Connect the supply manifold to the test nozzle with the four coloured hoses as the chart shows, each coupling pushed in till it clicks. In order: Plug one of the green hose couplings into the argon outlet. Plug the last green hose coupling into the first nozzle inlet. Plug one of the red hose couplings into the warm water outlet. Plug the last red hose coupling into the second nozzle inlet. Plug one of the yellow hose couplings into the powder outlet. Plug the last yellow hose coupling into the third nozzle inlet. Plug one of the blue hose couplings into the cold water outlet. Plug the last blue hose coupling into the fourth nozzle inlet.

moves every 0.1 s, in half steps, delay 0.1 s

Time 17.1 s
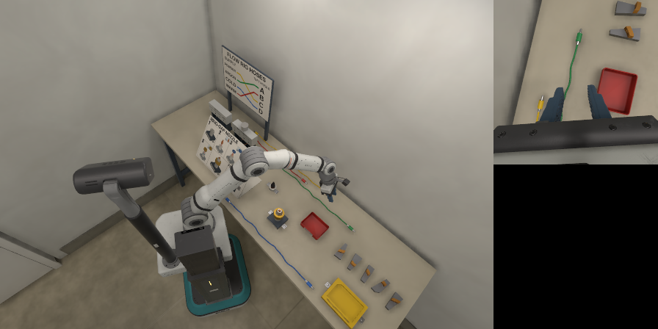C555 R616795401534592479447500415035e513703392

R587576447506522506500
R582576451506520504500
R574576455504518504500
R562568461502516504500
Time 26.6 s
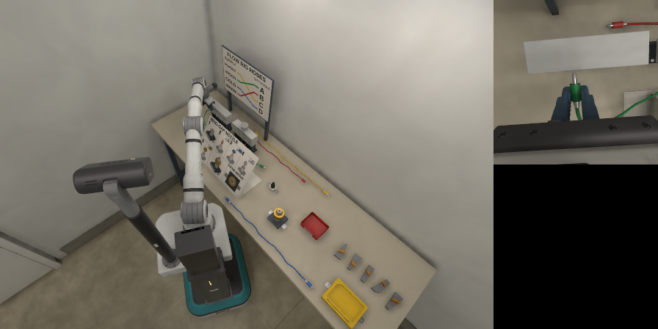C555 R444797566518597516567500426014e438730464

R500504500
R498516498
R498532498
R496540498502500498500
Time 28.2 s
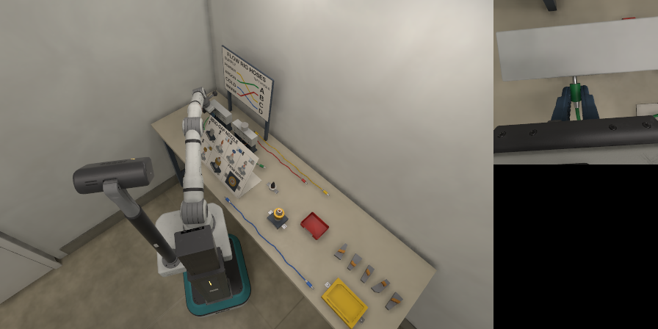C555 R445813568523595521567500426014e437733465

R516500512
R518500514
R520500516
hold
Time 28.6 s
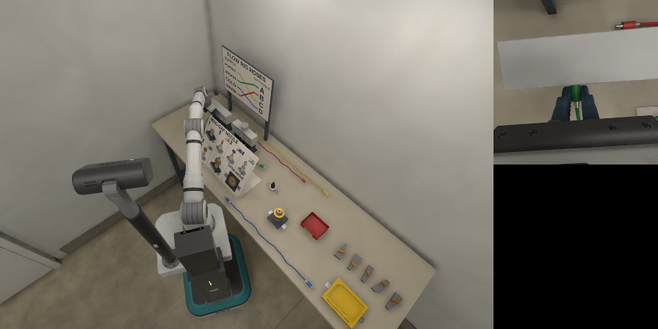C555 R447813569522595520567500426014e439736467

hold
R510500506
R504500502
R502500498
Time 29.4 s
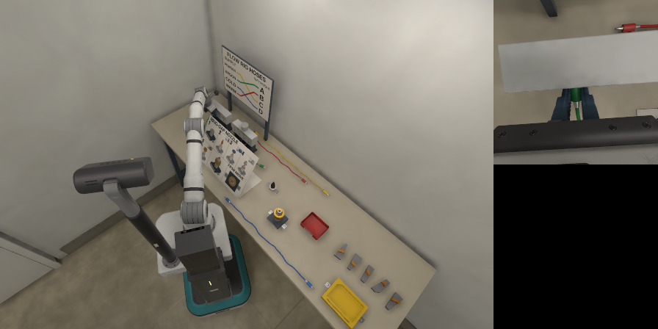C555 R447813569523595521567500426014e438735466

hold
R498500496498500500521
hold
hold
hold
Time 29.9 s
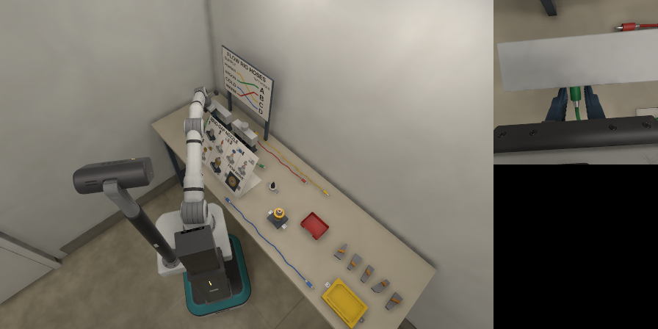C555 R447813569523595521567500426029e438735466

hold
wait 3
R500476498498500502500
R500452496496500506500
R506440490494500506500
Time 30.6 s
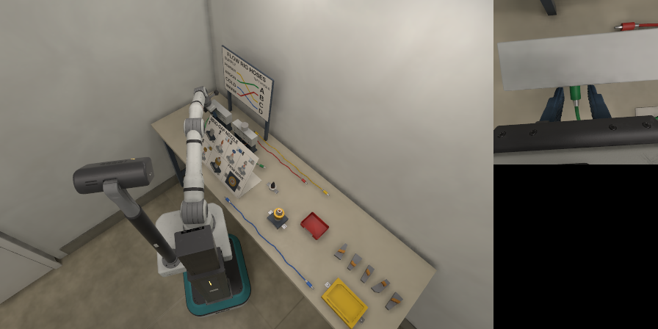C555 R447811569522595520567500426035e438735466

R514442480494500506500
R534454458492500504500
R559466433490498502500
R577474413490496502500
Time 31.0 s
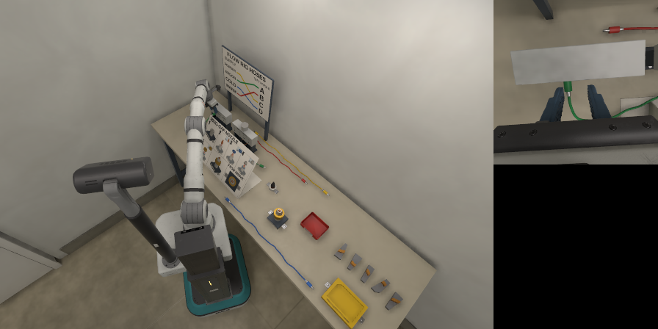C555 R450799564518597515567499426035e442727463

R585476403492496502500
R587478399494496502500
R587478401496496502500
R587480403498496502500
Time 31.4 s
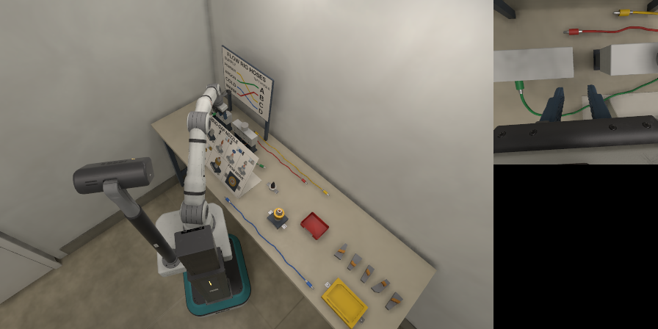C555 R468794544517598510570496428035e450708449

R589480403502498500500
R589478403504500500500
R587478403504500500500
R589480403506502498500
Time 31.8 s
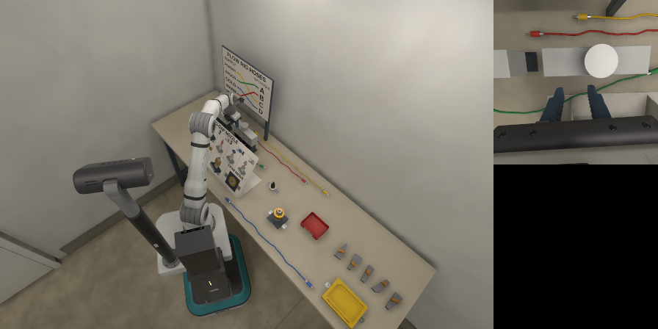C555 R487790522515598512571498430035e458693432

R591482403506508496500
R593490407504518498500
R595506415502532500500
R589528431498552500500
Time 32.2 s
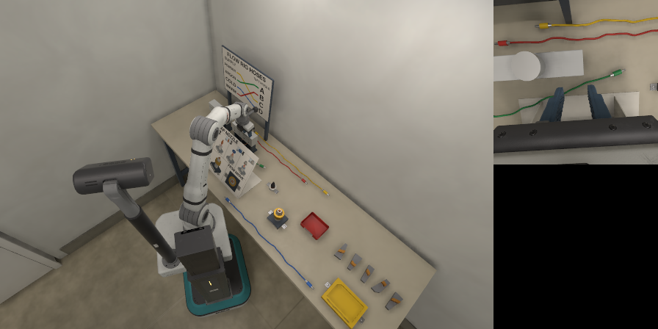C555 R507786501517597516566500425035e463685417

R577544447496568502500
R562558459498576504500
R550568463498578504500
R540572462498578502500
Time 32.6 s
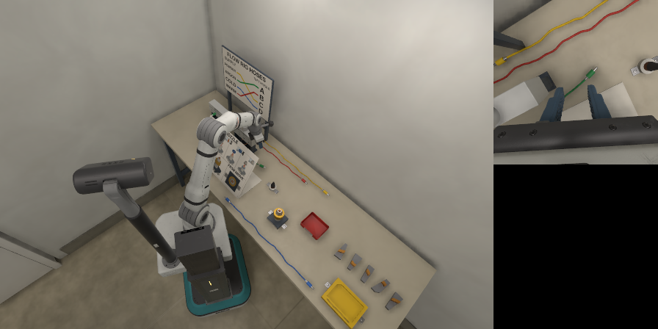C555 R524795488520598506525501403035e470687417

R532574466500576502500
R528576468500570504500
R526572470500562504500
R522558476500546502500
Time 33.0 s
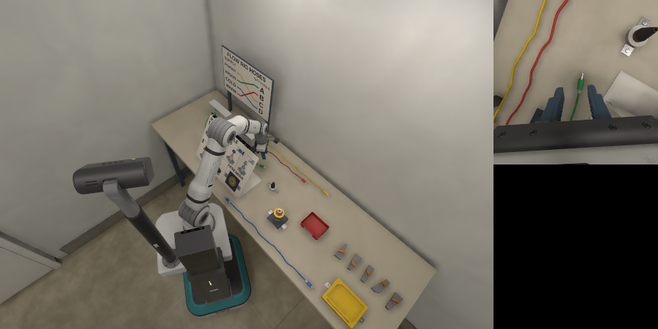C555 R531811480517598494469500405035e479695424

R514540482500530500500
R508520490502516500500
hold
hold
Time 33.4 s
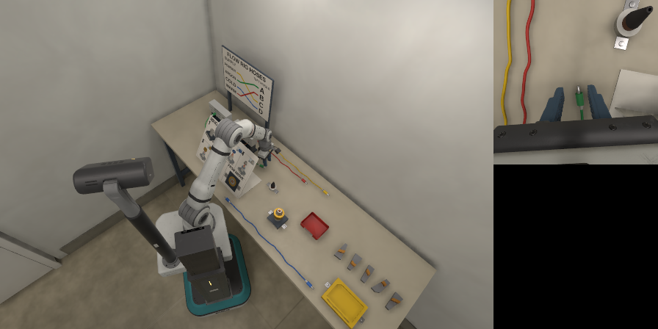C555 R535821476514599491446500416035e485699427

hold
hold
R484514506500496502500
R468530514502492506500
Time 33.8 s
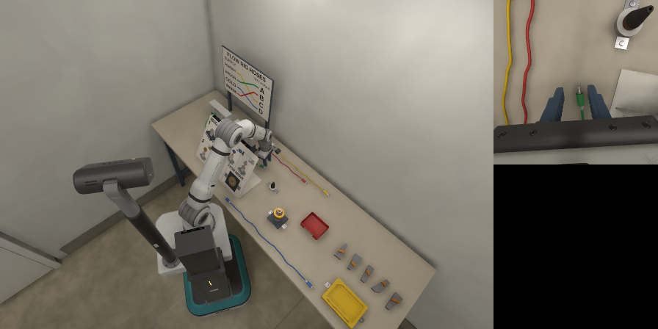C555 R535821476514599491446500416035e485699427

R462540518504492508500
R466542514504492506500
R476538510504494504500
R486534506
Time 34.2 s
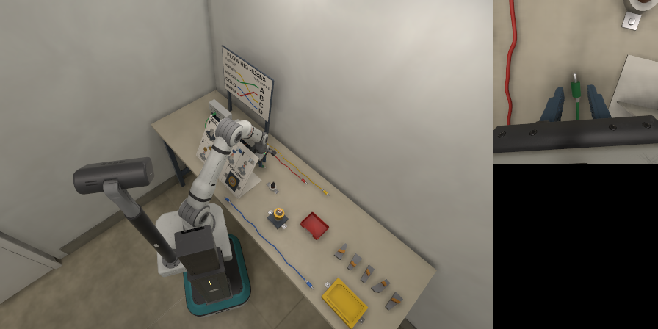C555 R527830479510599494451500413035e484702431

R494530502
R498526500
R500516498
hold
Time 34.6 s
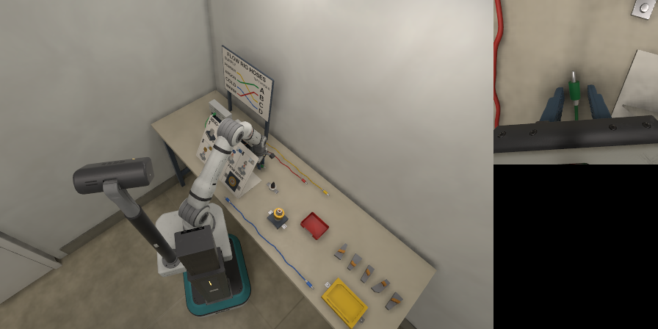C555 R526836480510599495451500413035e486705434

hold
R502502500500500500465
hold
hold
hold
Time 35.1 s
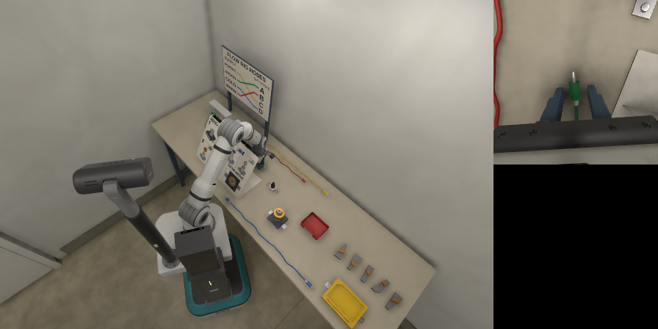C555 R526836480509599495451500413031e486706434

hold
hold
hold
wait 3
R504478508500494500500
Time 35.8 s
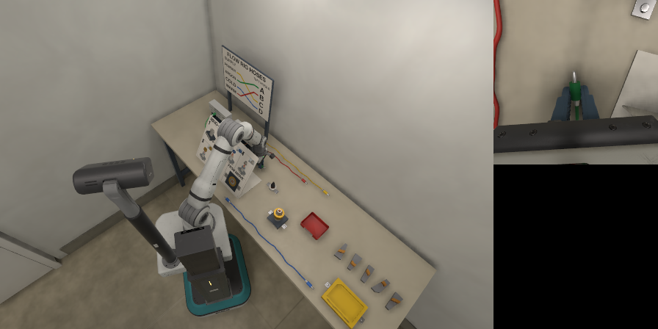C555 R526836480509599495451500413014e486706434

R506452516500484502500
R504426522502462504500
R500414526502440506500
R492414526500428506500
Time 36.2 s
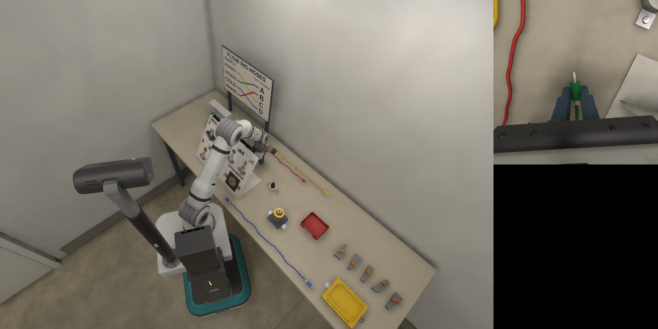C555 R527827483509600497465500406014e484702431

R480422524500424508500
R464428520500424508500
R450432515498424508500
R432440513496422508500
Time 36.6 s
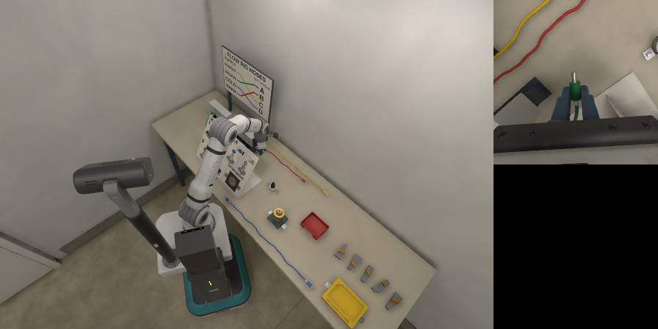C555 R522809488504600501520500402014e478695425

R420450521496428508500
R410464545498452504500
R403476569500478502500
R405490585500492502500
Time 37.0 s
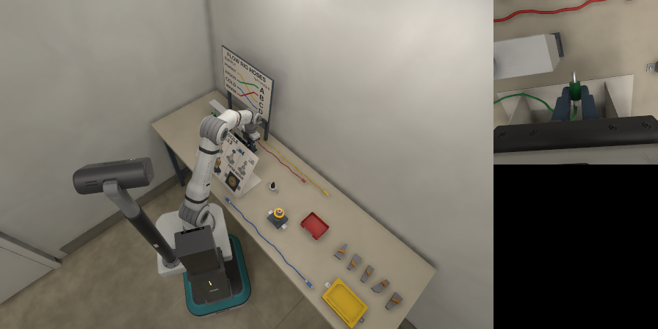C555 R506798494500600499565499424014e469691424

R413498591
R431502585502500498500
R449502573506500496500
R465502556506500496500
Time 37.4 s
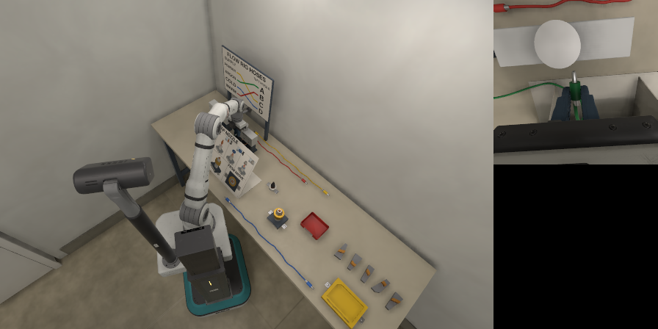C555 R487797513500600499567499426014e462696434

R478502540504500496500
R490502520
R496500506502500500500
hold
